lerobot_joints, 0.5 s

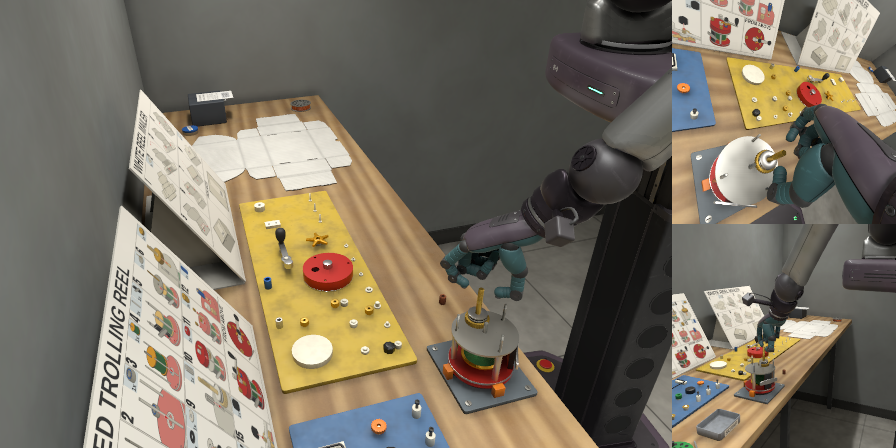R joints -90 71 -36 116 -10 8 122, 352 222 129, 3 4 -100, 80 -60 0, 21, tips 16 22 107, 17 72 108, 7 44 74, -10 40 66, -22 39 60. Torso joints 878. Base. Camera 629 773 614, -11 -84 -53, -99 15 -3
{"j1.pos": -90.1, "j2.pos": 71.5, "j3.pos": -36.1, "j4.pos": 116.0, "j5.pos": -10.2, "j6.pos": 8.5, "j7.pos": 121.6, "grip.pos": 22, "thumb_x.pos": 16.2, "thumb_y.pos": 21.8, "thumb_z.pos": 106.8, "index_x.pos": 17.0, "index_y.pos": 72.3, "index_z.pos": 107.5, "middle_x.pos": 6.6, "middle_y.pos": 43.8, "middle_z.pos": 74.4, "ring_x.pos": -10.1, "ring_y.pos": 40.2, "ring_z.pos": 66.5, "little_x.pos": -21.7, "little_y.pos": 38.9, "little_z.pos": 59.6, "t1.pos": 878.3, "forward.pos": 0.0, "left.pos": 0.0, "turn_left.pos": 0.0}

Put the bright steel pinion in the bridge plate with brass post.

{"j1.pos": -90.1, "j2.pos": 71.3, "j3.pos": -36.2, "j4.pos": 116.1, "j5.pos": -10.2, "j6.pos": 8.6, "j7.pos": 121.6, "grip.pos": 58, "thumb_x.pos": 16.4, "thumb_y.pos": -4.6, "thumb_z.pos": 124.3, "index_x.pos": 14.9, "index_y.pos": 101.5, "index_z.pos": 124.5, "middle_x.pos": 6.6, "middle_y.pos": 43.8, "middle_z.pos": 74.5, "ring_x.pos": -10.2, "ring_y.pos": 40.2, "ring_z.pos": 65.7, "little_x.pos": -21.4, "little_y.pos": 38.8, "little_z.pos": 59.6, "t1.pos": 878.3, "forward.pos": 0.0, "left.pos": -0.1, "turn_left.pos": 0.0}
